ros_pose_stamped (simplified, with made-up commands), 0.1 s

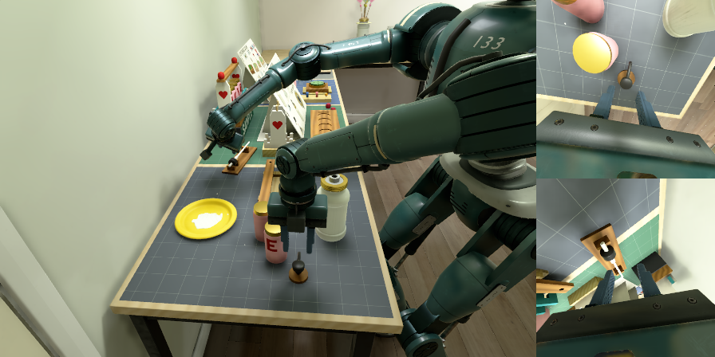R 595 -378 843, -3 -71 -71, 84 -41 37, 41. L 475 116 843, 0 0 -100, -95 31 0, 38. Base. Camera 586 569 1316, -11 -83 -54, -99 16 -5
right_pose: {position: {x: 0.5950, y: -0.3784, z: 0.8427}, orientation: {x: 0.816, y: 0.435, z: -0.196, w: 0.328}}
right_gripper: {position: 0.0405}
left_pose: {position: {x: 0.4752, y: 0.1163, z: 0.8432}, orientation: {x: -0.586, y: 0.810, z: 0.001, w: 0.003}}
left_gripper: {position: 0.0377}
base: {forward: 0.0000, left: 0.0000, turn_left: 0.000}

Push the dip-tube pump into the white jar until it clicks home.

right_pose: {position: {x: 0.5888, y: -0.3776, z: 0.8185}, orientation: {x: 0.820, y: 0.427, z: -0.199, w: 0.326}}
right_gripper: {position: 0.0368}
left_pose: {position: {x: 0.4740, y: 0.1175, z: 0.8197}, orientation: {x: -0.592, y: 0.806, z: 0.006, w: 0.009}}
left_gripper: {position: 0.0363}
base: {forward: 0.0000, left: -0.0001, turn_left: 0.000}
